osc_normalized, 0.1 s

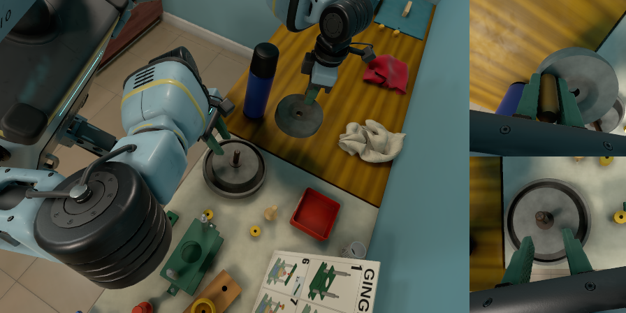R 456 17 130, 46 -7 -88, -13 -99 1, 37. L 645 183 169, 0 1 -100, -1 -100 -1, 20. Base. Camera 512 -309 665, -3 48 -87, 98 20 8

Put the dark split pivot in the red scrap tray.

[0.000, 0.000, 0.000, 0.000, 0.000, 0.000, 0.33, 0.000, 0.000, 0.000, 0.000, 0.000, 0.000, 1.00, 0.000, 0.000, 0.000]
